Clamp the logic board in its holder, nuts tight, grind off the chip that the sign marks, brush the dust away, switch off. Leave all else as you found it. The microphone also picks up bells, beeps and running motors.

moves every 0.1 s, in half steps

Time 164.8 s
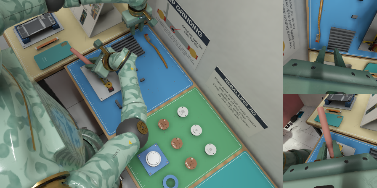C568 R451729378429564528537500593019e498674293 L501723414500600500414500449027e429664403

hold
R498500501
hold
hold
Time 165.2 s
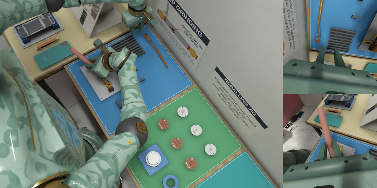C568 R450729378429564528537500593019e498674293 L501723414500600500414500449027e429664403

R497500499
hold
R497498499
R497500499
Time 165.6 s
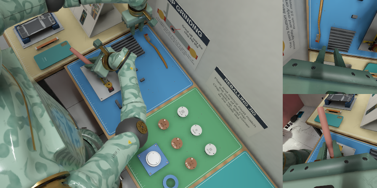C568 R450729378429564528537500593019e498674293 L501723414500600500414500449027e429664403

R496500497
hold
hold
R497500499
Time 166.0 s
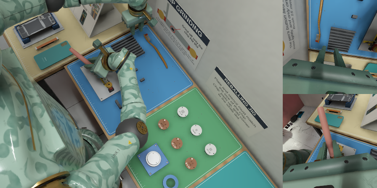C568 R450729377429564528537500593019e498675293 L501723414500600500414500449027e429664403

hold
R497500499
hold
R499500498
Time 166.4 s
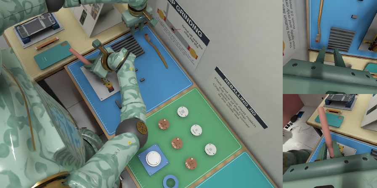C568 R449729377429564528537500593019e498675293 L501723414500600500414500449027e429664403

hold
R501500497
hold
R501500497
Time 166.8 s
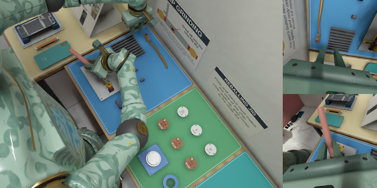C568 R449729377429564528537500593019e498675292 L501723414500600500414500449027e429664403

hold
hold
R499498498
R501500497
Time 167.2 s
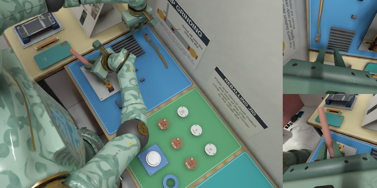C568 R450729377429564528537500593019e499675292 L501723414500600500414500449027e429664403

hold
hold
R499500498
R501498497
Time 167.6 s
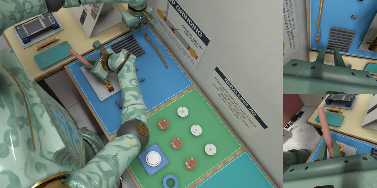C568 R450729376429564528537500593019e499675292 L501723414500600500414500449027e429664403

hold
R502500499
hold
hold
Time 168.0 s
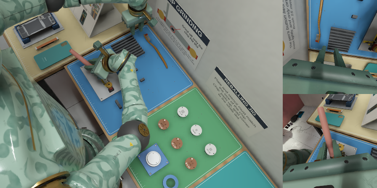C568 R450729376428564528537500593019e499675291 L501723414500600500414500449027e429664403

hold
hold
R502500499
hold
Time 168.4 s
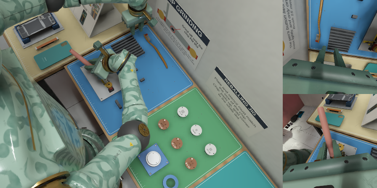C568 R450729376429564528537500593019e499675291 L501723414500600500414500449027e429664403

R503500501
hold
R501500502
hold
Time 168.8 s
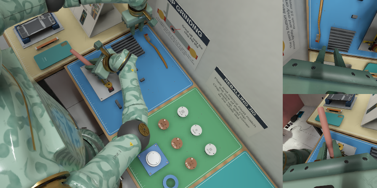C568 R451729376429564528537500593019e499675291 L501723414500600500414500449027e429664403

R501498502
hold
R500500500
R500500500
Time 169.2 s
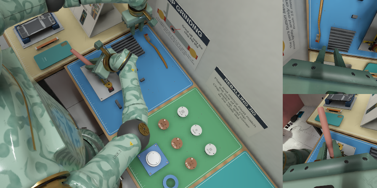C568 R451729377428564528537500593019e499675292 L501723414500600500414500449027e429664403

R498500501
hold
R498502501
R498500501
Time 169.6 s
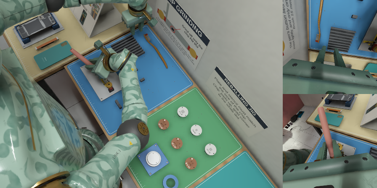C568 R451730377429564528537501593019e499675292 L501723414500600500414500449027e429664403

R498500501
hold
R497500499
hold
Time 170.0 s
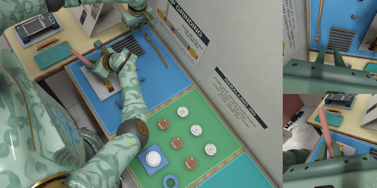C568 R450730377429564528537500593019e499675292 L501723414500600500414500449027e429664403

hold
R499500498
hold
hold
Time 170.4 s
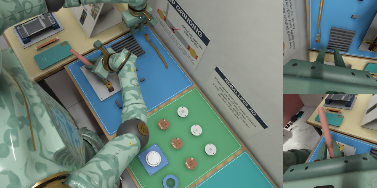C568 R450730377429564528537500593019e499675292 L501723414500600500414500449027e429664403

hold
hold
hold
hold
